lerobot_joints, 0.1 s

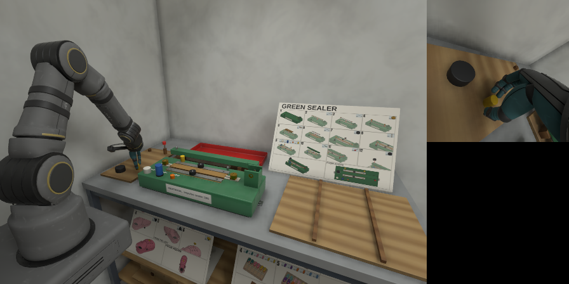R joints -22 26 -6 119 99 16 -115, 479 183 34, 4 3 -100, 79 62 5, 29, tips 12 19 105, 20 60 106, 5 60 105. Torso joints 557. Base. Camera -125 -499 437, 84 43 -34, 44 -90 -3
{"j1.pos": -21.8, "j2.pos": 25.8, "j3.pos": -5.7, "j4.pos": 118.8, "j5.pos": 99.4, "j6.pos": 16.0, "j7.pos": -114.8, "grip.pos": 36, "thumb_x.pos": 12.4, "thumb_y.pos": 18.7, "thumb_z.pos": 104.5, "index_x.pos": 20.4, "index_y.pos": 60.2, "index_z.pos": 105.6, "middle_x.pos": 5.3, "middle_y.pos": 60.2, "middle_z.pos": 105.3, "t1.pos": 556.9, "forward.pos": 0.0, "left.pos": 0.0, "turn_left.pos": 0.0}

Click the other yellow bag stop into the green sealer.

{"j1.pos": -21.8, "j2.pos": 25.8, "j3.pos": -5.8, "j4.pos": 118.9, "j5.pos": 99.6, "j6.pos": 16.0, "j7.pos": -115.1, "grip.pos": 34, "thumb_x.pos": 12.4, "thumb_y.pos": 21.5, "thumb_z.pos": 104.5, "index_x.pos": 20.4, "index_y.pos": 57.2, "index_z.pos": 105.5, "middle_x.pos": 5.3, "middle_y.pos": 57.8, "middle_z.pos": 105.3, "t1.pos": 556.9, "forward.pos": -0.1, "left.pos": 0.2, "turn_left.pos": 0.0}
